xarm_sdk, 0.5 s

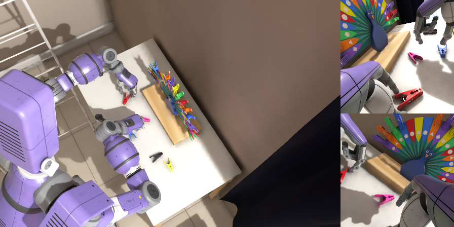R 457 12 49, 12 -2 -99, 97 -23 12, 29, tips 18 16 125, 15 76 125, 6 44 74, -10 40 66. L 554 166 15, -24 -10 -97, -39 92 0, 23, tips 16 -20 124, 15 -72 125, 6 -44 74, -10 -40 66. Base. Camera 163 -423 1462, 29 24 -93, 68 -73 3
right.set_servo_cartesian([456.7, 12.4, 48.8, 173.1, -0.2, 76.6])
right.set_gripper_position(259)
right.move_thumb(18.0, 15.8, 124.5)
right.move_index(15.0, 76.2, 125.4)
right.move_middle(6.4, 43.9, 73.8)
right.move_ring(-9.9, 40.1, 65.7)
left.set_servo_cartesian([553.7, 166.4, 14.7, 179.8, -14.9, -156.8])
left.set_gripper_position(205)
left.move_thumb(15.8, -19.6, 124.4)
left.move_index(15.3, -72.1, 125.1)
left.move_middle(6.3, -43.5, 74.1)
left.move_ring(-9.9, -40.5, 65.8)
base.move(0.0, 0.0, 0.0)

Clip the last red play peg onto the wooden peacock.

right.set_servo_cartesian([426.0, -26.8, 77.5, 174.9, -10.9, 76.4])
right.set_gripper_position(250)
right.move_thumb(15.5, 16.8, 124.5)
right.move_index(15.0, 76.8, 125.1)
right.move_middle(6.4, 44.0, 74.0)
right.move_ring(-9.9, 40.3, 65.0)
left.set_servo_cartesian([553.7, 165.9, 13.5, 180.0, -15.0, -156.9])
left.set_gripper_position(109)
left.move_thumb(14.9, -27.4, 123.7)
left.move_index(14.9, -64.6, 125.1)
left.move_middle(6.3, -43.6, 74.2)
base.move(0.0, -0.3, 0.0)
